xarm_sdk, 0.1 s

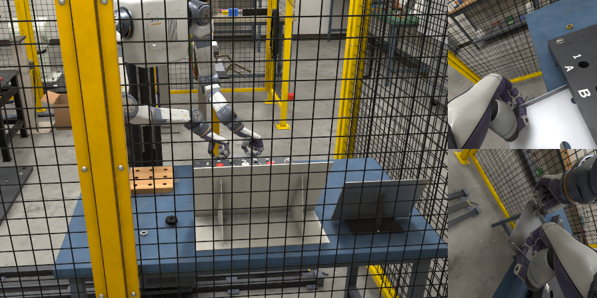R 386 78 0, 32 -13 -94, 39 92 1, 0, tips 19 39 106, 19 51 107, 7 45 63, -10 42 56, -22 42 51. L 441 219 -2, 25 -11 -96, -39 -92 0, 0, tips 17 -39 105, 19 -52 108, 6 -45 63, -10 -42 56, -22 -41 51. Base. Camera 1787 -1134 910, -68 60 -42, 66 75 0
right.set_servo_cartesian([385.8, 78.0, 0.3, 179.5, 20.1, 156.7])
right.set_gripper_position(0)
right.move_thumb(19.1, 39.0, 105.6)
right.move_index(19.5, 51.4, 107.5)
right.move_middle(6.7, 44.7, 62.6)
right.move_ring(-10.4, 42.0, 55.9)
right.move_little(-22.1, 42.0, 50.9)
left.set_servo_cartesian([441.1, 218.6, -2.5, -179.8, -16.0, -23.1])
left.set_gripper_position(0)
left.move_thumb(17.1, -39.3, 105.4)
left.move_index(19.1, -51.8, 107.8)
left.move_middle(6.4, -45.0, 62.5)
left.move_ring(-10.4, -42.4, 55.8)
left.move_little(-21.8, -41.4, 50.7)
base.move(0.0, 0.0, 0.0)

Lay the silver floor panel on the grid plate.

right.set_servo_cartesian([406.6, 69.1, 0.2, 179.5, 20.1, 156.5])
right.move_thumb(20.8, 59.1, 91.6)
right.move_index(23.4, 32.9, 93.1)
right.move_middle(6.7, 44.7, 62.5)
right.move_ring(-10.6, 42.2, 55.8)
right.move_little(-21.5, 41.5, 51.0)
left.set_servo_cartesian([460.5, 209.7, -1.4, -179.9, -16.1, -23.2])
left.move_thumb(20.1, -57.4, 92.5)
left.move_index(24.2, -32.9, 92.2)
left.move_ring(-10.6, -42.7, 55.5)
left.move_little(-21.0, -40.6, 51.3)
